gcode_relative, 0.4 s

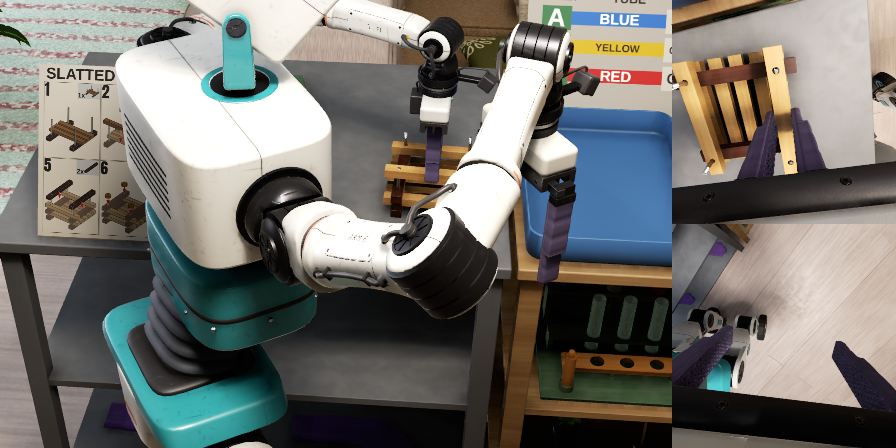R 294 -329 1186, 0 0 -100, 0 -100 0, 128. L 496 186 912, 0 0 -100, -58 -81 0, 19. Base. Camera -392 -1202 2033, 36 71 -60, 89 -45 0

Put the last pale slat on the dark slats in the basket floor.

T2 G91 G1 X-0.4 Y0.1 Z-5.3 A0.0 B0.0 C0.0 S0.0
